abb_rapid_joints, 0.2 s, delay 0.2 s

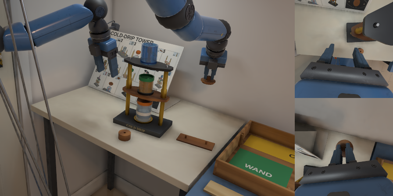R joints 2 43 39 14 -57 148, 758 -193 181, 43 20 -88, 41 -91 0, 16. L joints -26 -2 114 -6 -98 -159, 436 65 207, 26 -2 -97, -7 -100 0, 60. Torso joints 798. Base. Camera -289 -592 540, 76 50 -40, 58 -81 8
T_ROB_R: MoveAbsJ [2.1,42.9,38.9,14.5,-57.3,148.5], vmax, fine, tool0;
T_ROB_R: g_MoveTo 15.7;
T_ROB_L: MoveAbsJ [-26.1,-2.2,114.1,-5.7,-97.8,-159.5], vmax, fine, tool0;
T_ROB_L: g_MoveTo 60.3;
Set_torso [798.0];
Set_base [0.0,0.0,0.0];

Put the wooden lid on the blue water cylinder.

T_ROB_R: MoveAbsJ [1.9,40.2,50.8,13.4,-66.3,150.6], vmax, fine, tool0;
T_ROB_R: g_MoveTo 0.4;
T_ROB_L: MoveAbsJ [-26.1,-2.2,114.1,-5.7,-97.9,-159.5], vmax, fine, tool0;
